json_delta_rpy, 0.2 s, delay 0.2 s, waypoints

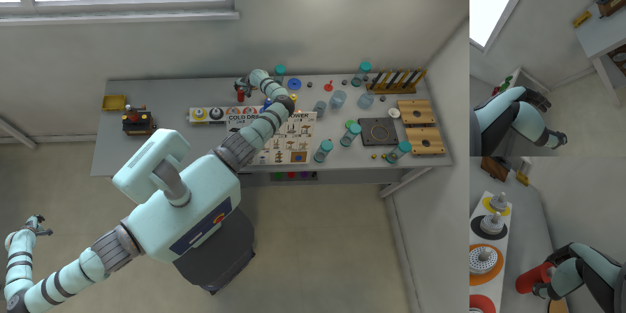R 404 -604 111, 0 0 -100, 99 14 0, 32, tips 13 18 104, 18 63 105, 3 63 105. L 435 491 141, 0 0 -100, -99 13 0, 51, tips 13 -8 105, 18 -71 106, 4 -71 105. Base. Camera -284 33 1419, 30 -26 -92, -66 -75 -1

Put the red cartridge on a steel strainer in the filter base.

{"right": {"position": {"x": -25.3, "y": 5.1, "z": 40.4}, "rotation": {"roll": 0.0, "pitch": -0.1, "yaw": -1.0}, "grip": 0.22, "thumb": {"thumb_x": 0.9, "thumb_y": 13.2, "thumb_z": -2.8}, "index": {"index_x": 0.1, "index_y": -9.4, "index_z": -1.8}, "middle": {"middle_x": 0.2, "middle_y": -5.2, "middle_z": -1.2}}, "left": {"position": {"x": 0.6, "y": 0.3, "z": -0.5}, "rotation": {"roll": -0.2, "pitch": 0.0, "yaw": 0.3}, "grip": 0.64, "thumb": {"thumb_x": 0.1, "thumb_y": -0.1, "thumb_z": 0.0}, "index": {"index_x": 0.0, "index_y": -0.6, "index_z": 0.0}, "middle": {"middle_x": 0.0, "middle_y": -0.1, "middle_z": 0.0}}, "base": {"forward": 0.2, "left": 0.2, "turn_left": 0.0}}
